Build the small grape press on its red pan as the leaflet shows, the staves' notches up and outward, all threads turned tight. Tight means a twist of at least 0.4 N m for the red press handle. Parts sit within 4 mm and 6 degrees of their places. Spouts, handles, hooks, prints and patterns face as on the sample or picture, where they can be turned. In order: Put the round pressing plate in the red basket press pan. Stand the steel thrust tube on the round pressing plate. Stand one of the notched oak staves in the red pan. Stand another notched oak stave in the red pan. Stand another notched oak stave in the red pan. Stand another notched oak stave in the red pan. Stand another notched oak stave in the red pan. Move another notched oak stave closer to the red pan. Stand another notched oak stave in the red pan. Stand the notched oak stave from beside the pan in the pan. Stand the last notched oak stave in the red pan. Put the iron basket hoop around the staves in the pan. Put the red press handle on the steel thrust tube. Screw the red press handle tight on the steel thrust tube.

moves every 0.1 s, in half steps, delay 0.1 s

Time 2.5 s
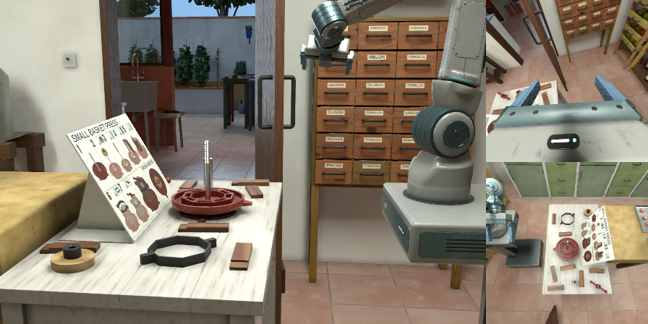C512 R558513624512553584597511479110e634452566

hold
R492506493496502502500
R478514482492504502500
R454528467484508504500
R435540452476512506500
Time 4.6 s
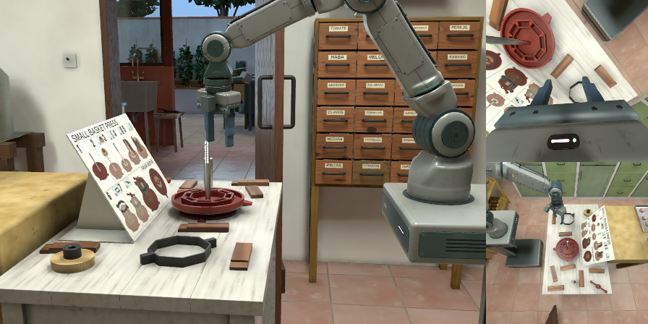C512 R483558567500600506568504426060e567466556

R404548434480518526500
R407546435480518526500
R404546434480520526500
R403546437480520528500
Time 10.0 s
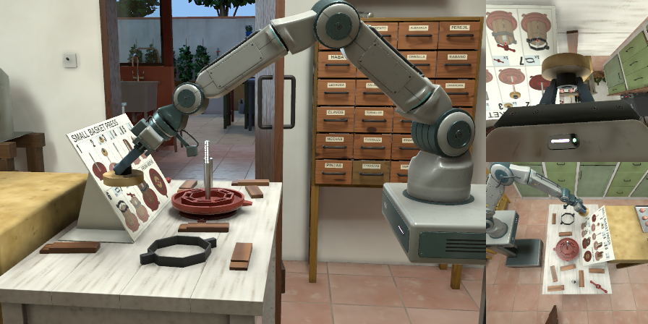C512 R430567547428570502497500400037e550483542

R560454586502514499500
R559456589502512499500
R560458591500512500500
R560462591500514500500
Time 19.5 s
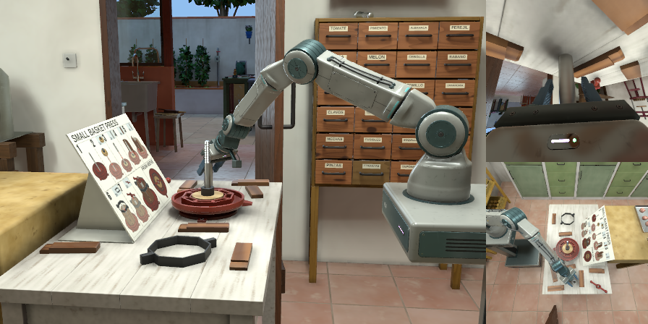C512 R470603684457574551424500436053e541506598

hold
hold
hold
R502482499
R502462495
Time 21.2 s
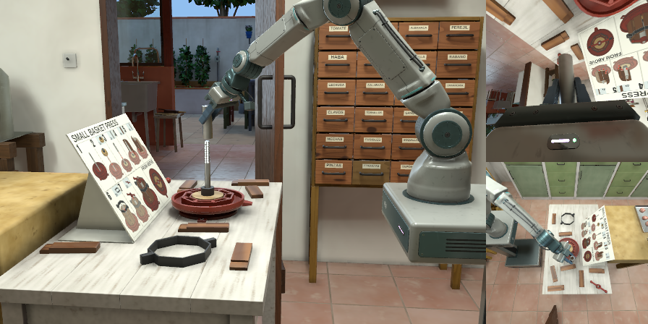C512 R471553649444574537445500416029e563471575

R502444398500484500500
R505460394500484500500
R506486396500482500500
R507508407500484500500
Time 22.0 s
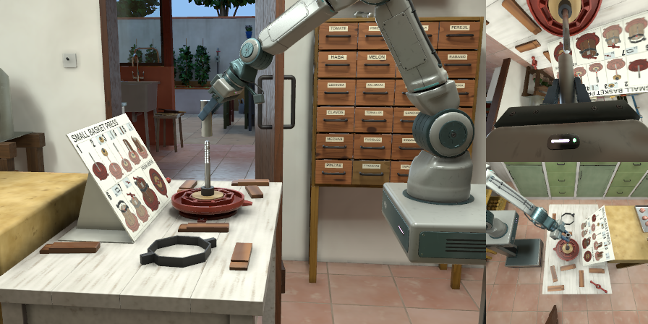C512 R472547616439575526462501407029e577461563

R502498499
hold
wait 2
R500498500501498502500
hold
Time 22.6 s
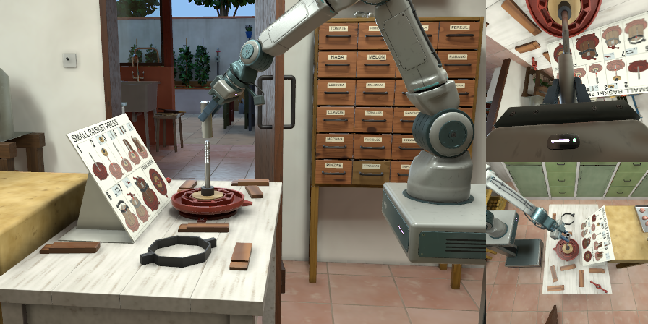C512 R472548615438575525462501407029e577461563

hold
hold
R501508497498500501500
R500518496496500502500
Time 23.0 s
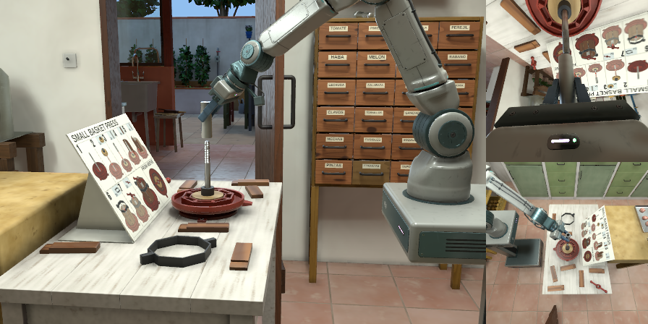C512 R472548615438574525463500407029e577461564

R501526497
R502530499
R502542499
R500558500
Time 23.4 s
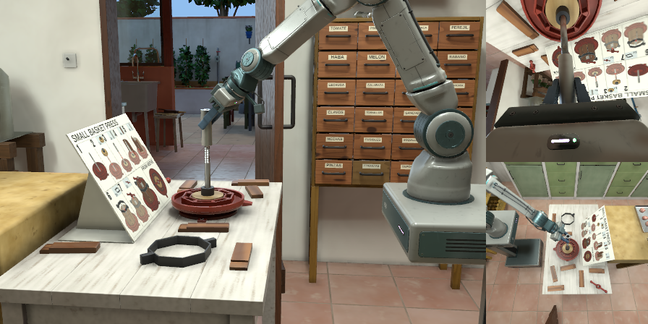C512 R472554615437574524463499407029e576461566

R500570500
R500576500
R500576500
R500576500
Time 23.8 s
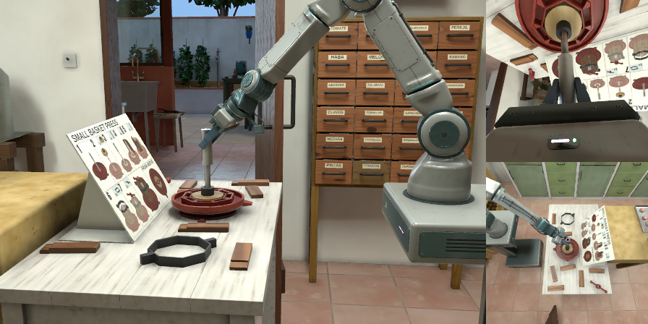C512 R473569615437574524463499407029e572465576

R500564500
R500554500e482528552
R499536498e487520536
R500522500e492514520
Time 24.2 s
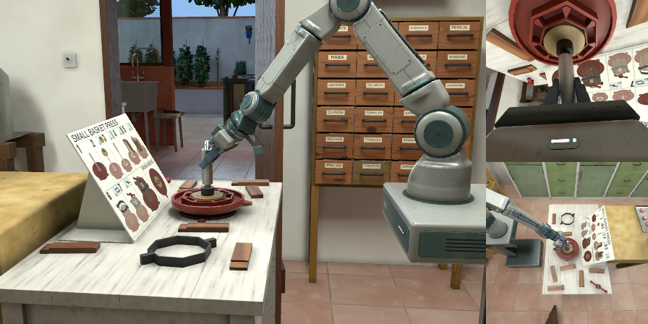C512 R472582615437574524462498407029e567471588

hold
hold
hold
R500502500502500499517
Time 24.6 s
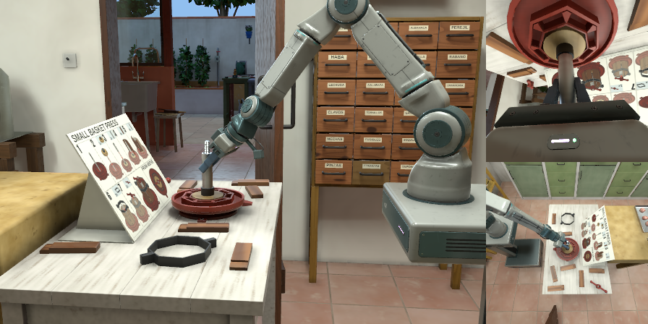C512 R472583615437574524463498407029e566473590

hold
hold
hold
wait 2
R513486495
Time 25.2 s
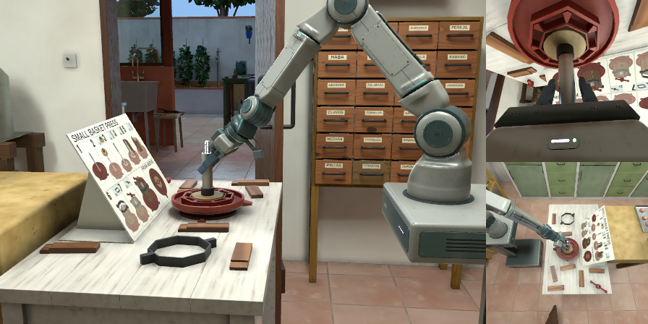C512 R472584615437574524463499407046e566473590

R527472491500502500508
R547454487498510501500
R563446491498522501500
R573450503499532498500
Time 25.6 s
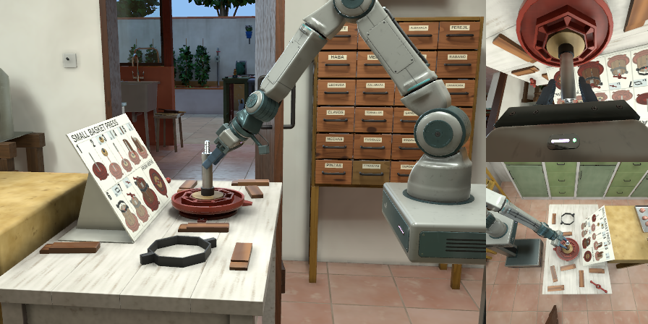C512 R477579614438574526460499408046e571468586

R577460519498538496500
R574480536498540496500
R570496550496542497500e508492458
R563514558496542496500e493502481
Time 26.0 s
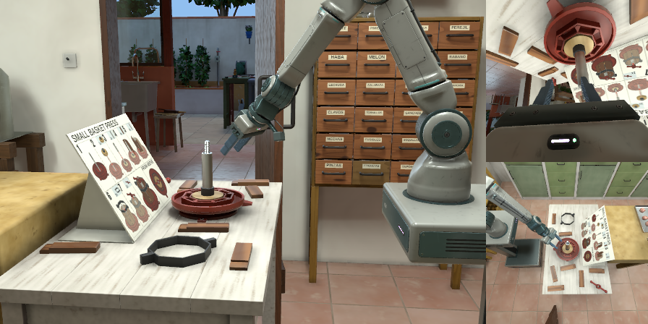C512 R492570616447575539439499421054e578460569

R554522558496542496500
R549530556497542495500
R542534557498542496500
R536534558496542497500
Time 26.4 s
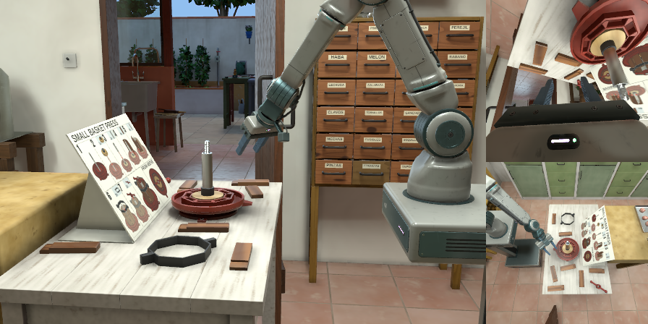C512 R504574628463578551418499442054e576461567

R529534557495540498500
R522534556494540496500
R516534554495540498500
R511532553495540498500
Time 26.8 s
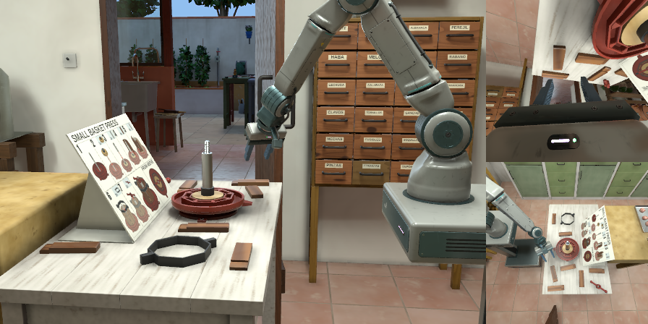C512 R511581640481580556405499468054e569466573

R508530552495540498500
R505528549496540500500
R502528544494536501500
R500520531496526500500
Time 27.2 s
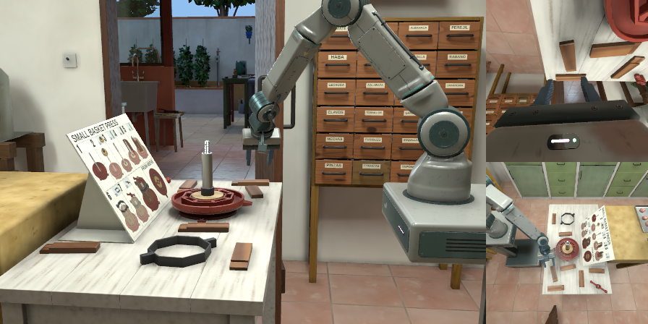C512 R513588650498583556400500497054e561473581

R502514521497518499500
R503506510498510501500
hold
hold
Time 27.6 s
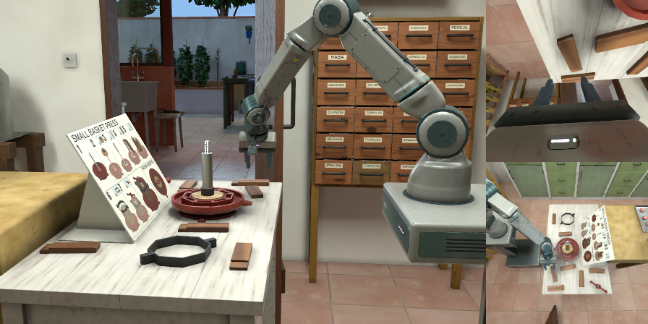C512 R513591655506584554401500512054e558477587

hold
B501500499
B508500490
B521500473
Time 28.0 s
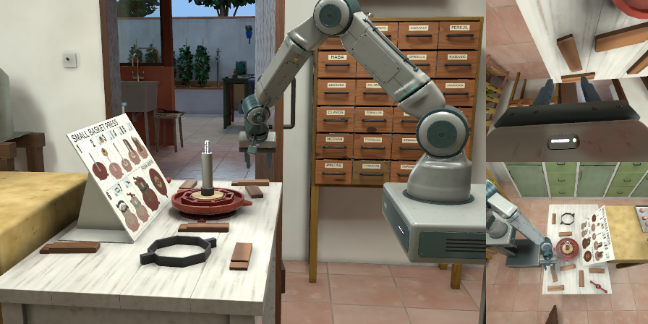C512 R513591655506584553401500512054e559477587

R497502504 B536498453
B547497439
R500502504 B552497434
B551497439
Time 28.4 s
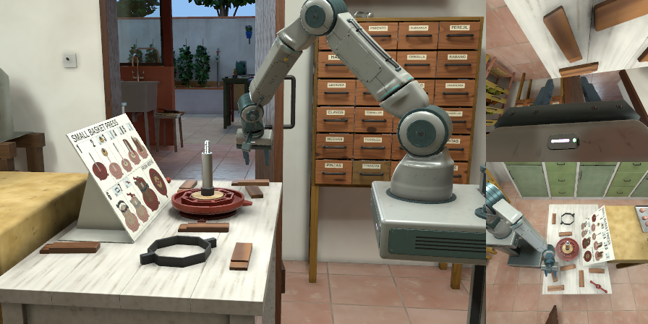C512 R512591670512584553403499523054e550477597

B544498447
B532499461
R502498499 B517499480
R502498496 B510500501
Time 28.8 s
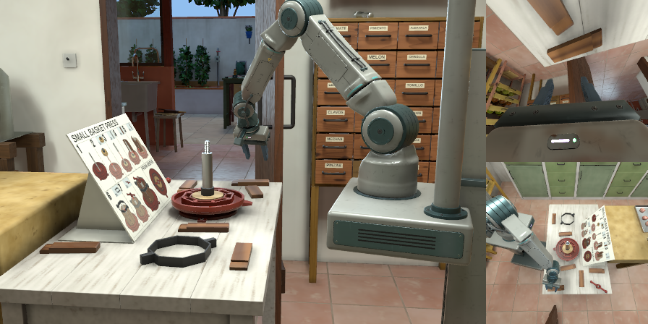C512 R513592691520584550407500538054e539477613

R499498496 B518500523
B534501543
R490502498 B549502557
B556503564
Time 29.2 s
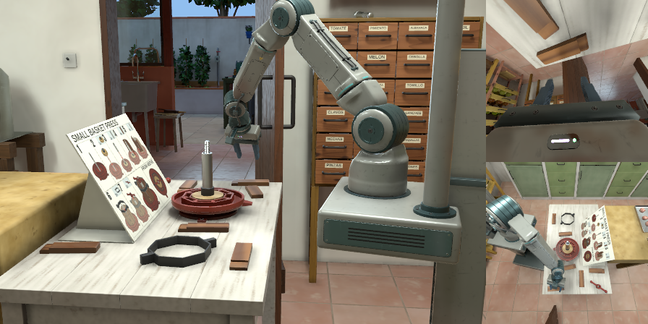C512 R500591690518584551406499534054e529477613

B555503562
R500500500 B546502553
B532501537
B515501518
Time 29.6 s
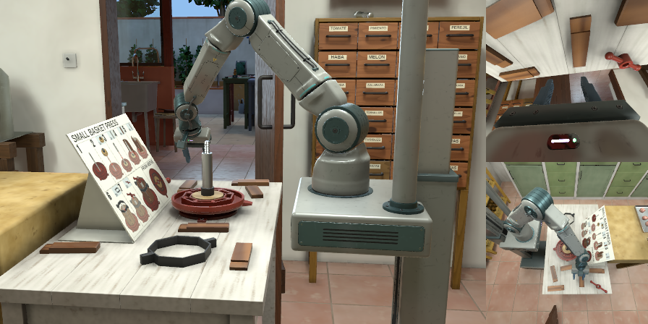C512 R459591676509584553402500517054e501477605

R505498502
R506498503
hold
hold
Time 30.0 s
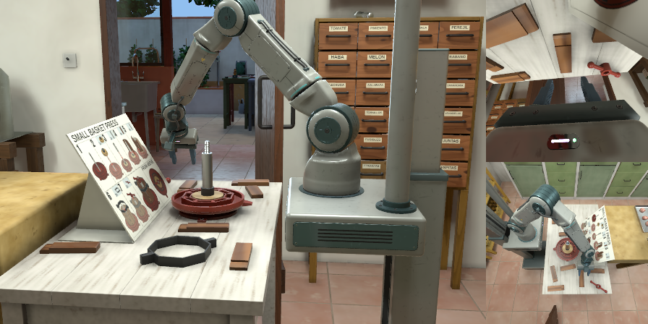C512 R452591673507584553401500514054e496477603

hold
hold
R503500501500494500500 B500500500
R505500502500486500500
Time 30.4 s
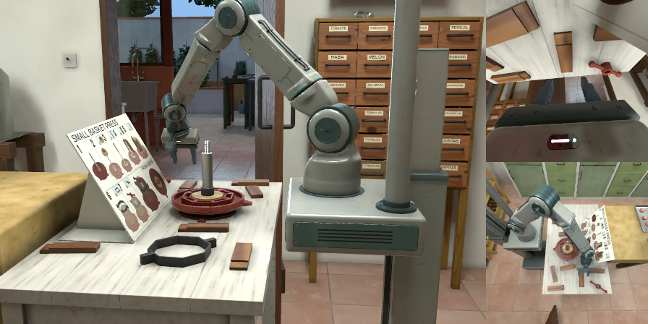C512 R453591673507584553401500514054e497477604

R512500505502476499500
R515502506502466499500
R516504505502462499500
R518502504502460499500
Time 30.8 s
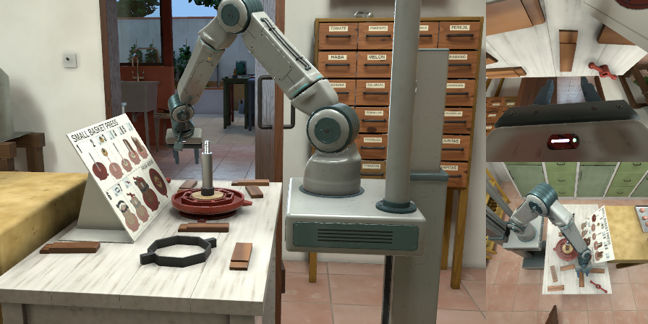C512 R455591674499584555400500498054e499475603

R515502503503460501500
R516504500501460502500e480502454
R515506499500464500500
R512502498500470500500e439532421
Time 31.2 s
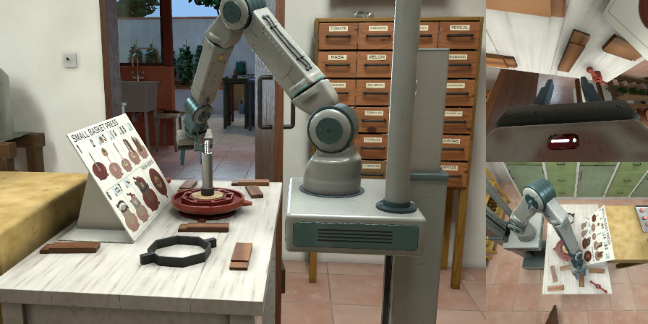C512 R458592675483583553405499470054e499473598

R509498500502472499500e454530445
R516498505503468501500
R516500505503462501500
R516500500503460501500
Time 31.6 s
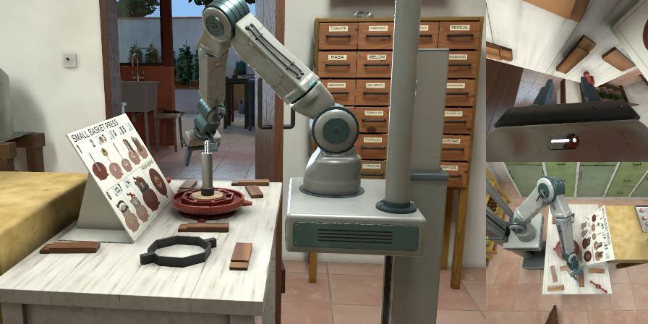C512 R461592675471583548414500449054e489480586

R519500501503460501500
R521500500501460502500
R518502499501460502500
R520502498501460502500
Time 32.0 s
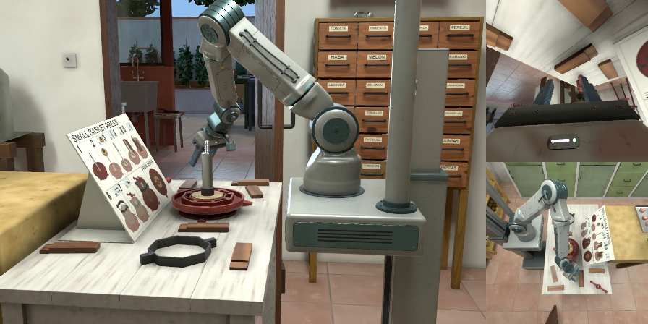C512 R464592675458581540432500427054e487482588

R520502499501460502500
R520500498502460504500
R520502498502460504500
R521502498501458502500
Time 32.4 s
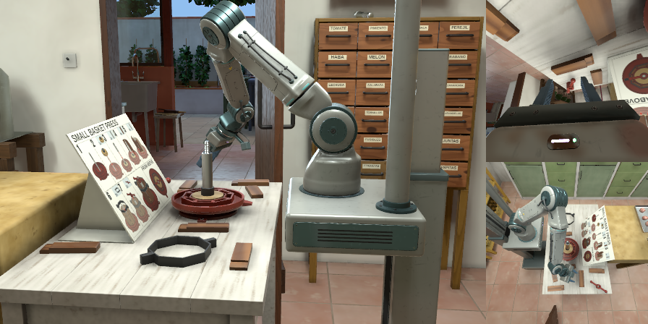C512 R468592675446580527455500411054e488483597

R521504498501458502500
R521504498501460502500
R520504496499460503500
R520502496499460503500
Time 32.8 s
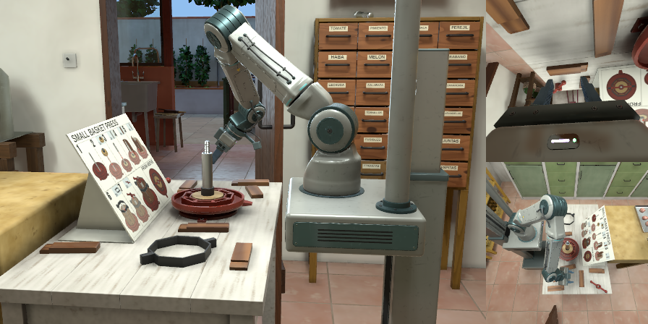C512 R473593675439579510483500401054e490485606

R523504497499460503500e506520545
R523504497500460504500e503524544
R522504495500460504500
R519504497499466503500
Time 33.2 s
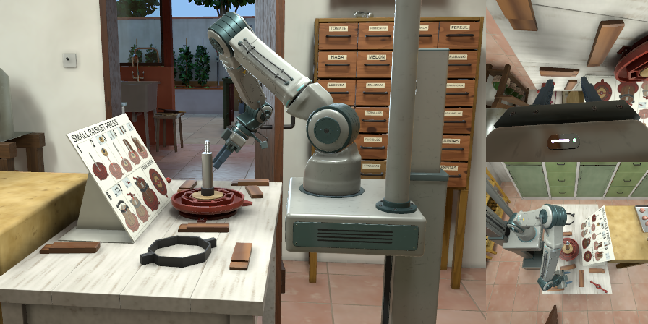C512 R477594674437577492512500401054e491489616

R512502498498476501500
R506502499500488500500
hold
hold
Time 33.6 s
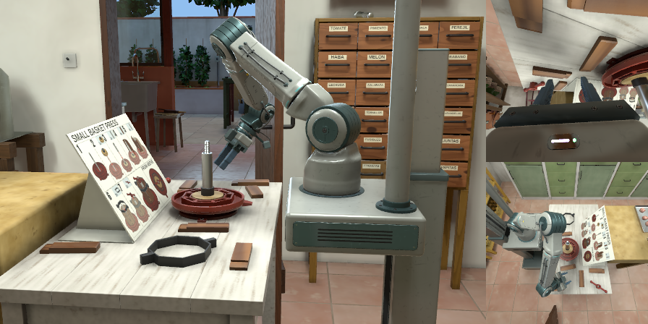C512 R480594673438576481530500405054e492492621

hold
R504500500498492501500
R511502499498482501500
R517504498499472503500
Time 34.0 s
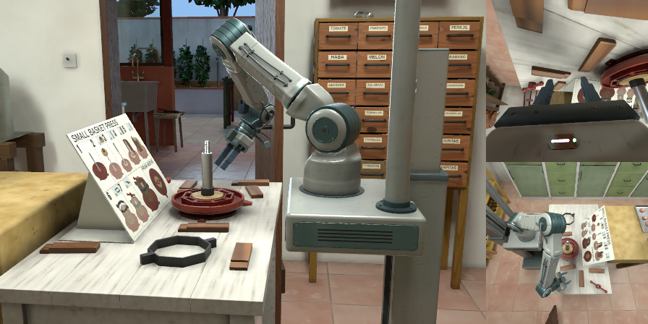C512 R480594673439576478534500406054e493492621

R520506496499464503500
R525506496499460503500e504528532
R526506497497460504500e504530532
R526504497496460502500e505528531
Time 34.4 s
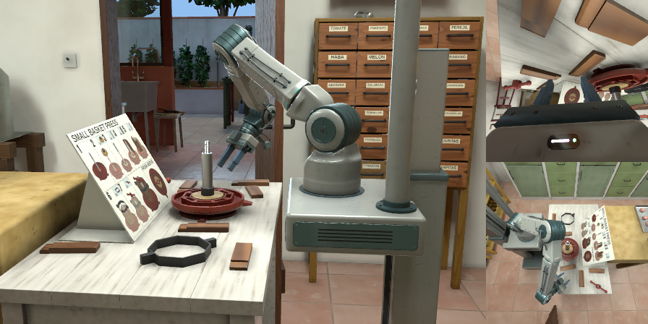C512 R485595672445574463556500417054e494496627

R526504497496458502500e506526528
R527506499496458502500e511522528
R529508498496460502500e525510534
R529506498496460502500e538498536
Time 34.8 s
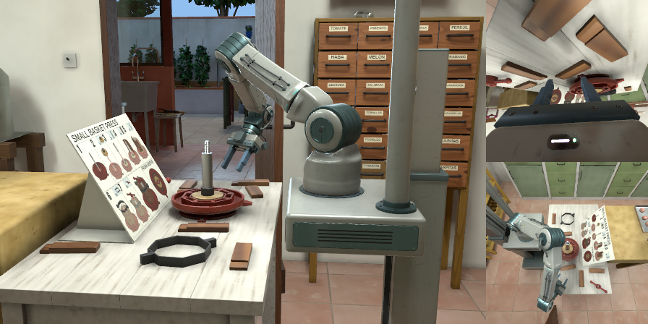C512 R490597672457572446578500437054e495501633

R529504498496460502500e539496534
R528504501496460502500e539500534
R528506501496460500500e547496536
R530506502496460500500e557492538
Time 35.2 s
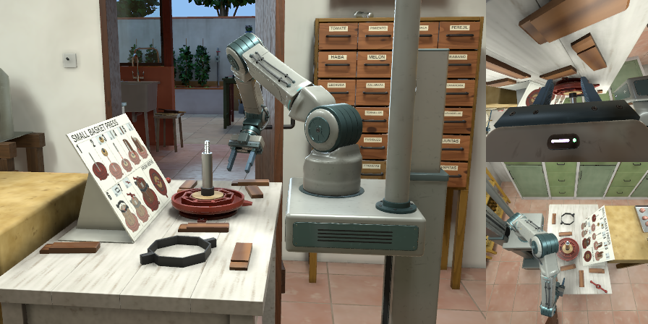C512 R496598672473570434592500462054e503501640

R530504502496460500500e558494537
R530504502494460501500e553502535
R529504503495460498500e547508532
R529506503495462498500e542510527
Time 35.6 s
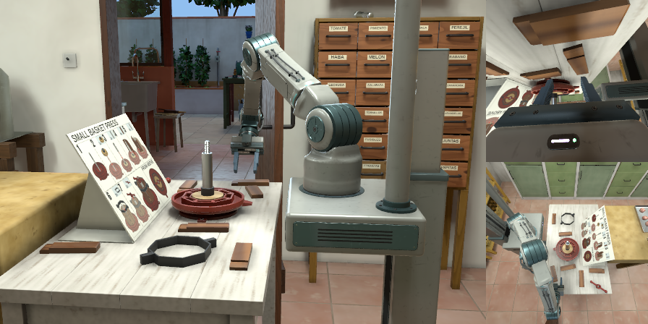C512 R502599672492567426599500490054e514500648

R526504502495464498500e537512526
R522502502496472500500e528508519
R514502501497482499500e518506513
Re510504506
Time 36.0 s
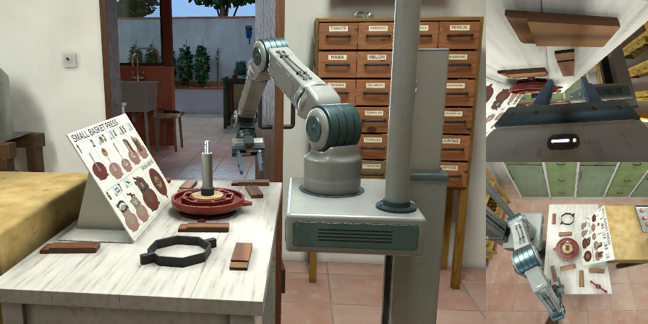C512 R507599672510565424599500513054e522502653

R502500499500498500500
hold
R500500500
hold
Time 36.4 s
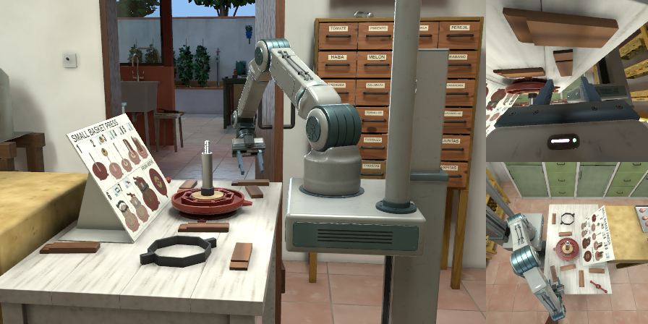C512 R507599672511564424599500515054e523503654

hold
hold
R501514493e507504505
R499528485e517508511
R499540482500502500500e523514517
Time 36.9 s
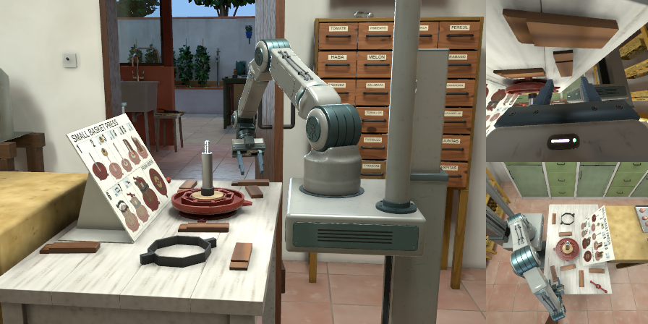C512 R507600672511564424599500515054e524503654

R499542482e523516517
R501538488e518520517
R499530494e512518514
R500516500e507510508
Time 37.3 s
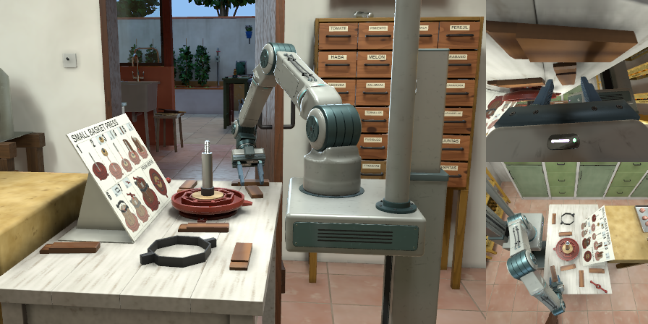C512 R507608668511564424599500514054e528506657

hold
hold
R500500500500500500473
hold
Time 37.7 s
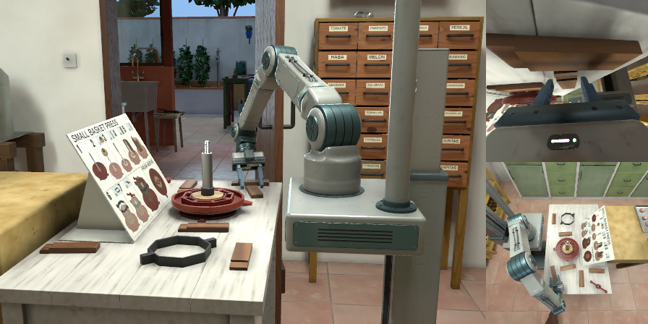C512 R507610668510564424599500514054e529508659

hold
hold
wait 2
R499482498502502499500e514486497
R495464498504506500500e529472496
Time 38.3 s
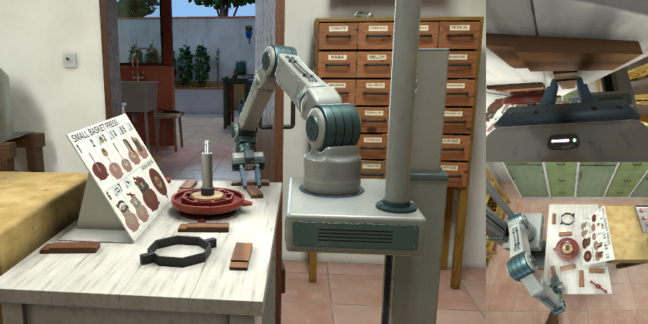C512 R507610668510564424599500514037e529508659

R487452498512514501500e544452490
R476448497517524502500e542438477
R469446496522530502500e528428464
R465444494523530501500e516424453
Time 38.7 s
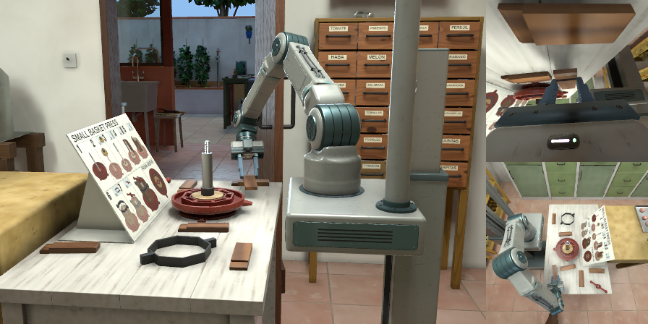C512 R503600668501571430600500501037e536499656

R462444493524530498500
R459446495524530498500
R457448496523532497500
R456450494524532494500
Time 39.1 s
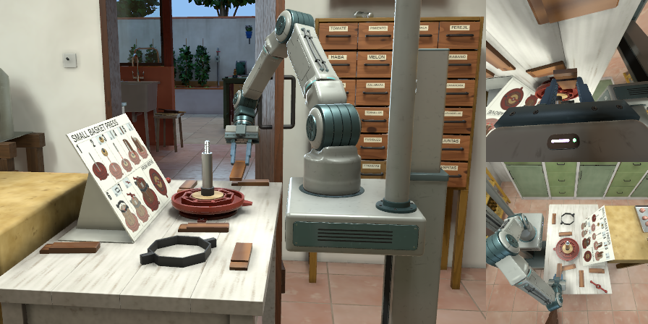C512 R495589667489582444598500480037e538483645

R455454492524530494500
R452454492524530494500
R451458490523530492500
R449460486524530489500
